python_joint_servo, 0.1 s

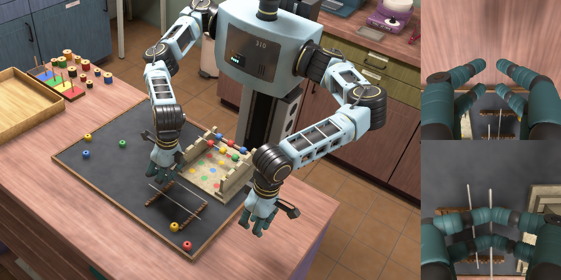R joints 78 -5 -70 49 -114 97 51, 556 34 53, 2 -1 -100, -100 0 -2, 0, tips 19 -5 108, 19 5 108, -19 5 108, -19 -5 108. L joints 111 48 -118 74 -73 82 22, 559 337 100, 0 0 -100, 100 0 0, 11, tips 19 14 131, 19 -14 131, -19 -14 131, -19 14 131. Torso joints 685. Base. Camera 1174 576 949, -62 -41 -67, -61 79 8
right.servo_j([1.364, -0.092, -1.224, 0.853, -1.986, 1.691, 0.884])
right.gripper.move(0.000)
right.move_thumb(0.019, -0.005, 0.108)
right.move_index(0.019, 0.005, 0.108)
right.move_middle(-0.019, 0.005, 0.108)
right.move_ring(-0.019, -0.005, 0.108)
left.servo_j([1.941, 0.834, -2.062, 1.294, -1.275, 1.437, 0.381])
left.gripper.move(0.011)
left.move_thumb(0.019, 0.014, 0.131)
left.move_index(0.019, -0.014, 0.131)
left.move_middle(-0.019, -0.014, 0.131)
left.move_ring(-0.019, 0.014, 0.131)
torso.move(0.685)
base.move(0.000, 0.000, 0.000)

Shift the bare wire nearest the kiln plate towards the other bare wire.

right.servo_j([1.325, -0.111, -1.254, 0.813, -2.010, 1.622, 0.864])
right.move_thumb(0.019, -0.003, 0.106)
right.move_index(0.019, 0.001, 0.105)
right.move_middle(-0.019, 0.001, 0.105)
right.move_ring(-0.019, -0.001, 0.105)
left.gripper.move(0.012)
